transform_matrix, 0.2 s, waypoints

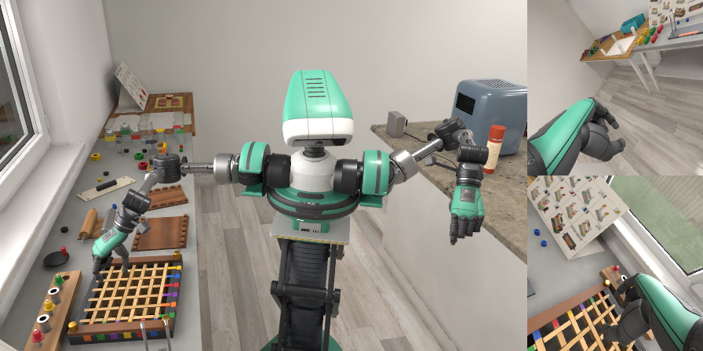R 478 -520 186, 0 1 -100, 71 -70 0, 34, tips 15 13 124, 15 81 125, 6 43 74, -10 40 66, -21 39 60. L 319 397 326, 0 0 -100, -99 16 0, 10, tips 15 -29 124, 15 -64 125, 7 -44 74, -10 -40 66, -22 -39 60. Base. Camera 1313 90 962, -88 -18 -44, -20 98 -1
right matrix: 0.704 0.710 0.005 0.478 0.710 -0.704 0.007 -0.520 0.008 -0.002 -1.000 0.186; gripper: 0.034; thumb: 0.015 0.013 0.124; index: 0.015 0.081 0.125; middle: 0.006 0.043 0.074; ring: -0.010 0.040 0.066; little: -0.021 0.039 0.060
left matrix: -0.156 -0.988 -0.001 0.319 -0.988 0.156 0.004 0.397 -0.004 0.002 -1.000 0.326; gripper: 0.010; thumb: 0.015 -0.029 0.124; index: 0.015 -0.064 0.125; middle: 0.007 -0.044 0.074; ring: -0.010 -0.040 0.066; little: -0.022 -0.039 0.060
base: 0.000 0.000 0.000

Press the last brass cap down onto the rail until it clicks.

done
